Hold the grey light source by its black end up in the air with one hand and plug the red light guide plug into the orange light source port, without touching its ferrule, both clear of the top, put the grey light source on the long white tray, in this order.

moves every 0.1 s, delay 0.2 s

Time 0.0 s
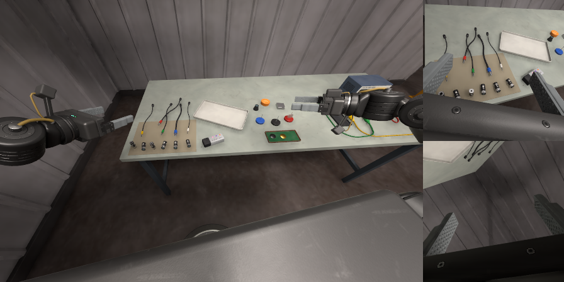C553 R575582358416530545447468422110e651580268 L422578339530543585594500466110e348568255

hold
R500502500 L500502500
R500508500e500508500 L500508500e500508500
R500515500e500516500 L500515500e500516500
R500522500e500522500 L500523500e500522499
R500527500e500524499 L500527500e500526498
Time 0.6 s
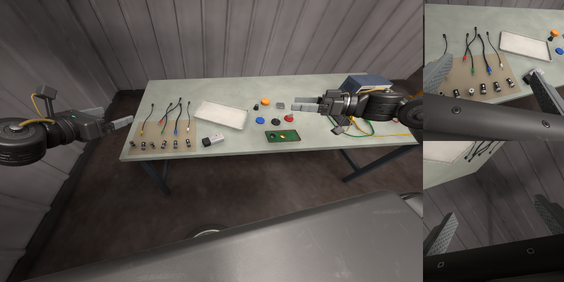C553 R575582358416530545447468422110e651581268 L422579339530543585594500466110e348568255

R500527500e500525499 L500527500e500526498
R500523500e500523500 L500523500e500523500
R500521500e500522500 L500521500e500522500
R500520500e500521500 L500520500e500521500
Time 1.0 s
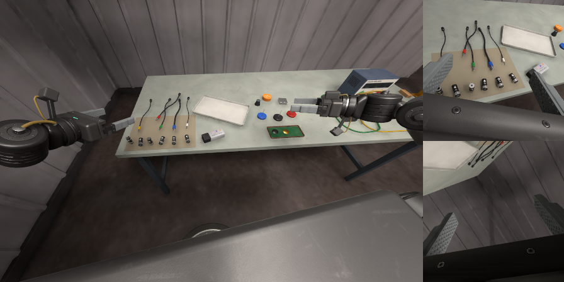C553 R575583358416529545447468422110e651580268 L422580339530543585594500466110e348568255

R500520500e500520500 L500520500e500520500
R500520500e500520500 L500520500e500520500
R500520500e500520500 L500520499e500520500
R500516500e501518501 L500516500e500517501
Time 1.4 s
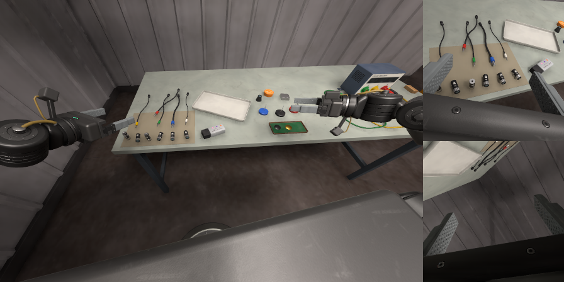C553 R575583358416530545447468422110e651580268 L422580339530543585594500466110e348568255

R500510500e501514501 L500510500e500512503
hold
hold
hold
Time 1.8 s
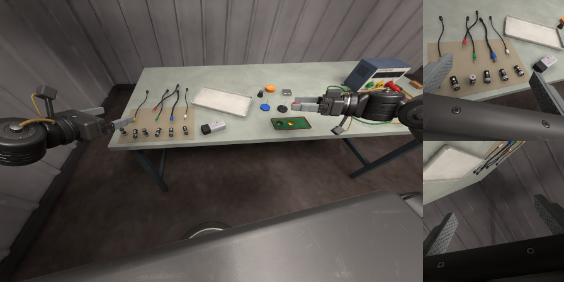C553 R575582358416530545447467422110e651580268 L422578339530543585594500466110e348568255

hold
hold
hold
Re497508503
Re494515505
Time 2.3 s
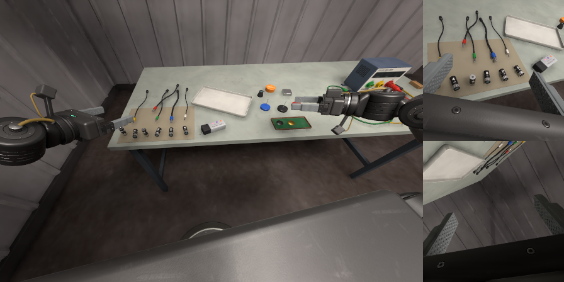C553 R575582358416530545447468422110e651580268 L422578339530543585594500466110e348568255

R498501500500500499462e493515507 L500501501500500500460
R488506501502497494500e498498512 L502504508498502498460
R475510502504494487500e503477520 L504508516496504496460
R468513503504493483500e504467525 L505511521495505496500
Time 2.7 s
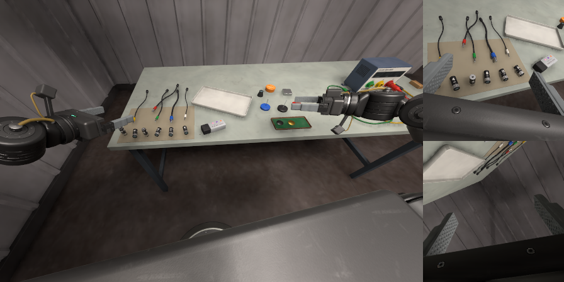C553 R575582358416530545447468422110e649585270 L422578339530543585594500466110e348568256

R468514503504493483500e501467528 L505511522495506496460
R472513502504494485500e497475528 L505511519495505496460
R476511501504495486500e491491530 L504509517496504497461
R476511502504494486500 L503509517496503498500
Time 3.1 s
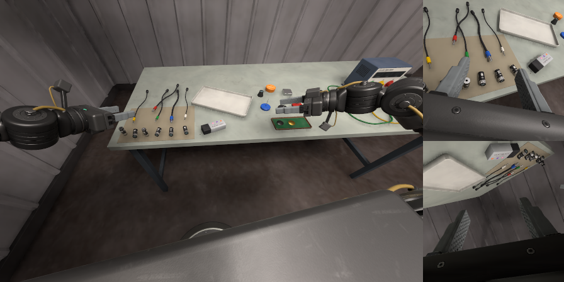C553 R562587359420547539450485415072e650574280 L425583347540547579591492459059e350572259

R473513503504493485500 L502511519495502499500
R470513504504493483500 L501512522495501500500
R469513503505493482500e469501547 L499513522495500501500
R469513503505493483500e470489544 L497514521495499502500
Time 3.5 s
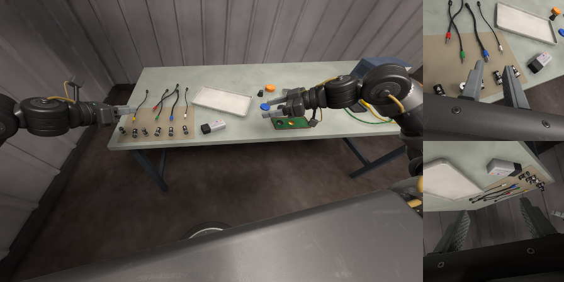C553 R552591360427558536455498411072e643574295 L426586354544550575589487456027e353575264

R469513502505493483500e469483542 L497514520495498504500
R470512503504493483500e464481543 L497514521495498505500
R470512504504493483500e461479541 L495514522495497506500
R471513504504493483500e459476538 L494515521495496506500
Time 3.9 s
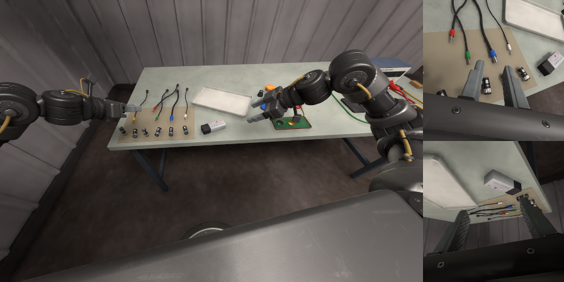C553 R539597361440573533466515407072e630572314 L425592363542557571590486458027e358575272

R470512503505493482500e457471536 L494514521495496506500
R471512503504493482500e454466533 L494514520495496506500
R471512503504493483500e451463529 L494514521495496506500
R471512503503493483500e448463525 L495514521495496506500e509498512
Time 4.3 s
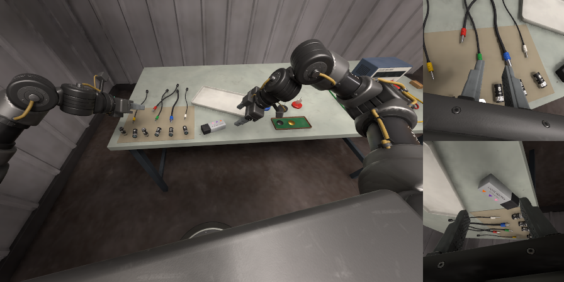C553 R525603363458585533483529406072e613562330 L423599373533566568593491463027e364574281

R472513503502493483500e444467521 L495515521495497506500
R472512503501492482500e440467517 L496513521495497505500
R474512502500492482500e438469512 L496514521495497504500
R474511502499493482500e436469507 L497514521495498504500
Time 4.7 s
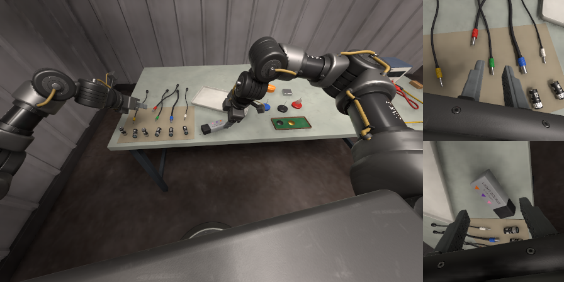C553 R515608364474591533499534406072e592548341 L421605381525572564595496468027e370571288

R474511502499493482500e435471502 L497512521495498504500
R476511502498493483500e435476497 L498513521495498503500
R477511502496494483500e433480492 L498512521495499502500
R478511502495494483500e433487488 L499513521495499502500
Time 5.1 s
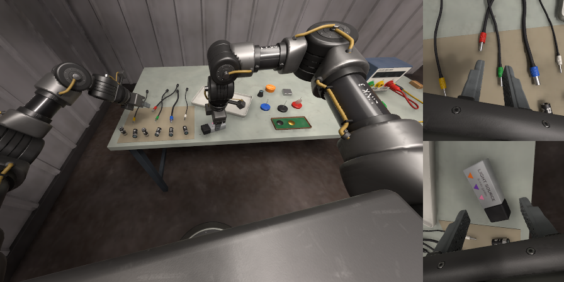C553 R503614365498595530520530407072e565535344 L419611391518579558596499471027e378569296

R478511502495494483500e432493484 L499513522495499502500
R479511501495494483500e431501480 L499514521495499502500
R479510502495494482500e429506473 L499512521495499502500
R481508501496495485500e438509472 L499510518496499502500
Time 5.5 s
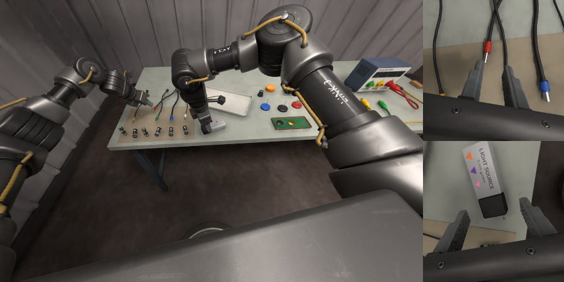C553 R493619366520595524534516407072e537529339 L419617400516584552596499472027e390565305

R488503501 L500505510
R497500500 L500501503499500501500
hold
hold
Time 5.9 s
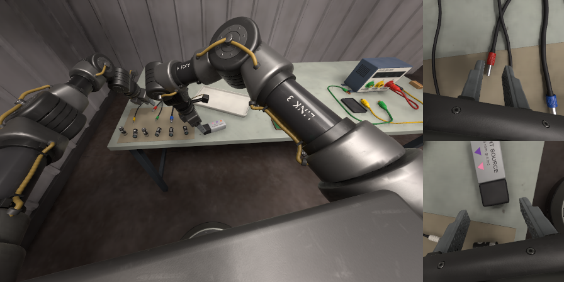C553 R487621367534592521541506409072e514532329 L418620406514586548596499473027e404559312

hold
R502504501500500498500 L500505503500499500493
R504507502499501496500 L501509505
R506509502499501495500e487507493 L503511507
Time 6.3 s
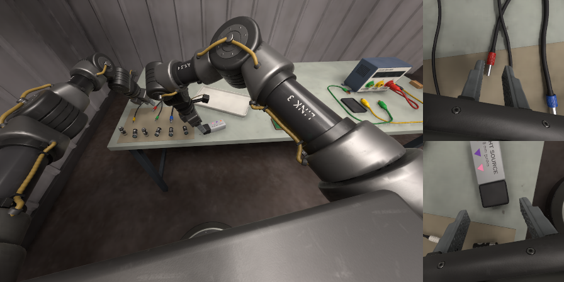C553 R487621367534592521541506409072e514532330 L418620406514587548596500473027e405559312

R506508502499501496500e487507494 L502511507501500500500
R506507502499501496500e489508494 L502513507e524499506
R505508502499501496500 L500512507e529500505
R506511503500501497500 L501508509e525502505
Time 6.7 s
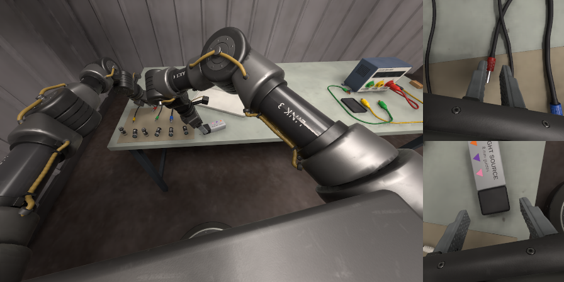C553 R490625368540590519540502408072e510535327 L419625409514586548596499474020e413559314

R507514503 L501511508e519510503
R507513503 L501512507e512512500
R505510502 L501511505e505510500
R503506501 L500506503e499504500
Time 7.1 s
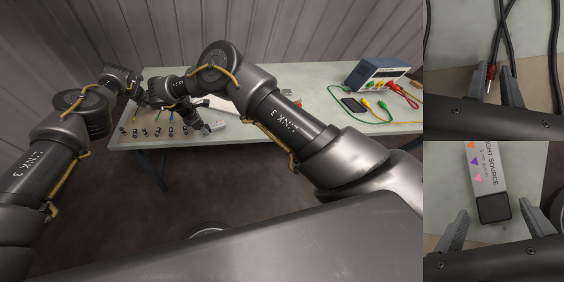C553 R492630369543588519539500408072e507540327 L419630412514586548596500474020e422560316

hold
L500501500
R500500500500500500460 L500501500500500500480
R500500500500500500460
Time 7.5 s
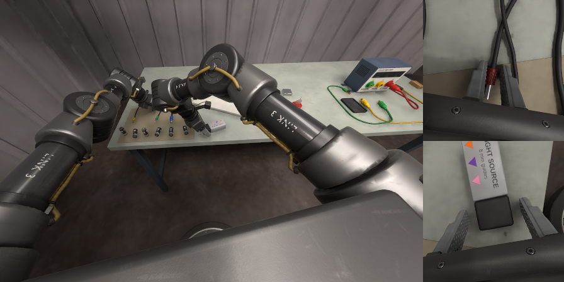C553 R493632369543588519539500408072e508541328 L420632413514586549596500473020e423563316

R500500500500500500460
R500500500500500500460
R500500500500500500460
R500500500500500500490
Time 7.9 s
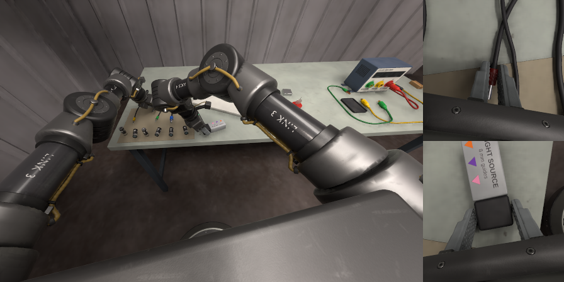C553 R493632369543588519539500408051e508541328 L420632413514586549596500473013e423563316

R500500500500500500490
R500500500500500500490
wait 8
L498501496e486493499
L497498493e473486497
L496498489
L495497486500501500500
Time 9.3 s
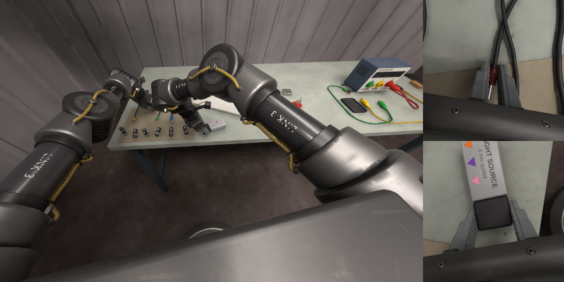C553 R493632369543588519539500408044e508541328 L420632413513586549596500474013e421561316

R500500500 L493496481500502500500
L491497476500502500500
L489498470500503500500
L489498468
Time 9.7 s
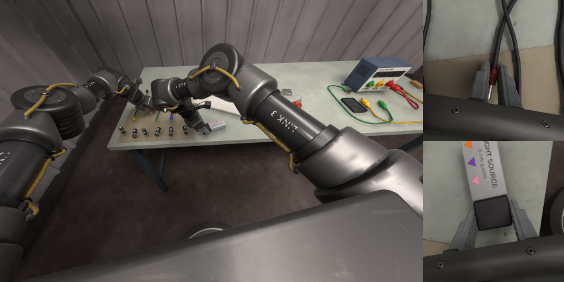C553 R493631369543588518539500408044e508541328 L417631407514586549596500473013e405555312

L493498478500502499500
L498499491
hold
hold
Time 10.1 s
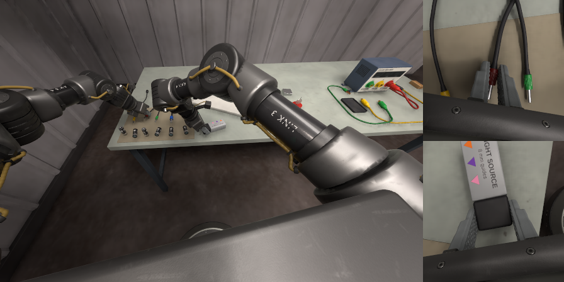C553 R493632369543588519539500408044e509541328 L414630396515586549595501470013e388552305

hold
hold
hold
R500491500500500501500 L495492485
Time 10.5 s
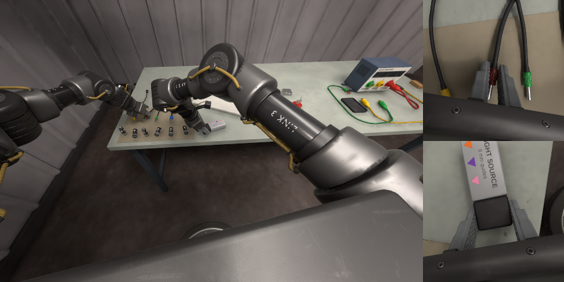C553 R493631369544588518539500408044e508541328 L413630396516586548595500469013e387552304

R499483500501499502500 L490483471
R499477501502498504500 L487477463500500500500
R498478500502498505500 L488478461
R499482503502498505500 L489479462
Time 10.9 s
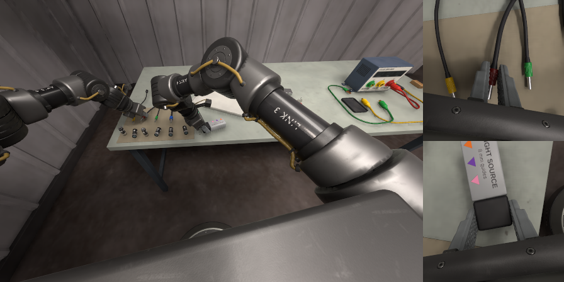C553 R493630369542589519539501408044e510538328 L412628391515586548595500470013e380550299

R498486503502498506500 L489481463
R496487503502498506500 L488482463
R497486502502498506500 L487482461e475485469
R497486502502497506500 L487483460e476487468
